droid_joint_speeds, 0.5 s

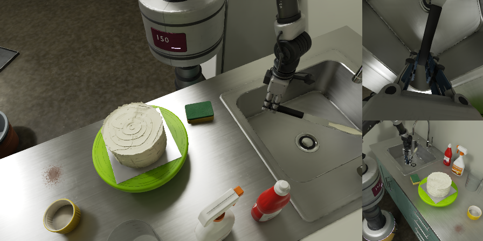R joints -61 60 95 -1 26 -24, 269 434 919, 0 -1 -100, 100 -7 0, 24. Torso joints 227. Camera 873 396 1662, -49 -27 -83, -37 93 -9

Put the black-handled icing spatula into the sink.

[-0.12, 0.61, -0.63, -0.02, 0.02, -0.13, 1.00, 0.000]
